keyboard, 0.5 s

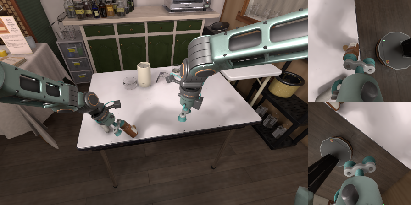R 115 423 378, -2 100 -2, 50 2 87, 40. L -152 540 402, 50 87 4, -14 13 -98, 0. Camera 643, 0 69 72, 100 0 0

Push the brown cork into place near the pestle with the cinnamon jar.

L> a11 w48
